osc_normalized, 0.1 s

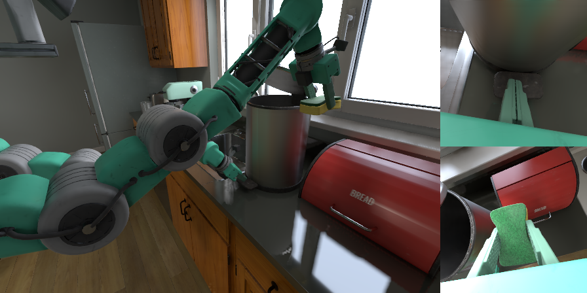R 711 -449 370, 48 -19 -86, -39 -92 -1, 47. L 698 -205 35, 64 -29 -71, -45 -89 -5, 0. Base. Camera 93 -601 491, 69 61 -39, 65 -76 -3

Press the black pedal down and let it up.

[0.014, 0.020, 0.069, -0.015, -0.010, 0.056, 0.13, 0.000, 0.001, -0.004, 0.000, 0.000, 0.000, 1.00, 0.000, 0.000, 0.000]
